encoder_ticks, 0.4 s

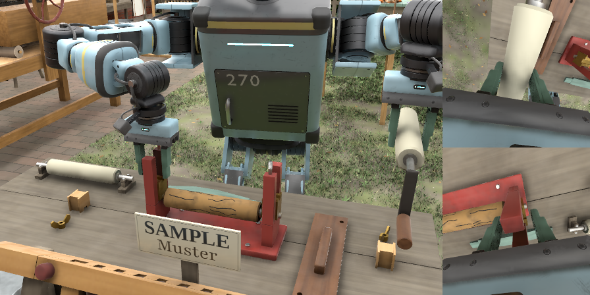R joints 119 44 -98 109 90 -84 73, 475 -194 142, 0 0 -100, -13 -99 0, 49. L joints 141 51 -108 93 -73 91 32, 530 314 270, 0 -2 -100, -13 -99 2, 44. Torso joints 419. Base. Camera 1323 136 581, -90 -19 -39, -20 98 -1
3396,2543,938,3292,3075,1088,2880,49,3651,2624,819,3102,1214,3081,2416,44,419,0,0,2048

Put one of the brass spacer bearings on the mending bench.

3370,2541,914,3287,3046,1124,2881,11,3652,2623,820,3101,1216,3085,2416,34,419,0,0,2048
